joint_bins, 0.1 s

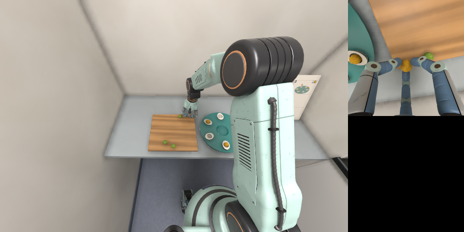R joints -12 35 100 -2 39 -32, 500 108 19, 1 0 -100, 70 71 1, 22, tips 0 -18 146, 17 9 146, -17 10 146. Torso joints 310. Base. Head 0 54. Camera 42 210 642, 58 0 -81, 0 -100 0

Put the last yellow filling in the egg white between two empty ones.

135 123 133 129 128 125 12 128 128 128 128 128 128 128 128 128 128 128 128 128 128 128
